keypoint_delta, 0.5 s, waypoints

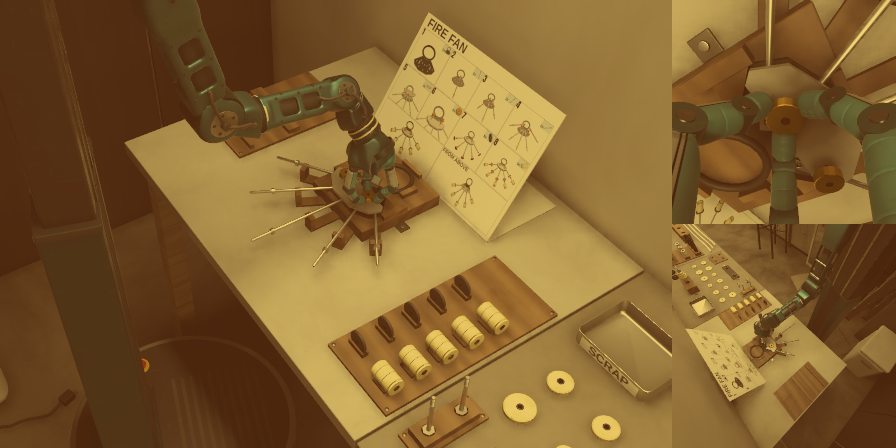R 83 1256 1318, 1 100 0, -90 0 43, 20, tips 0 -18 152, 16 10 152, -16 9 152. Base. Camera 1324, 1 71 70, 100 -1 0

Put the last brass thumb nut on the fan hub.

R500502500465500493535500507t500514493i481488489m517489490 B499500500
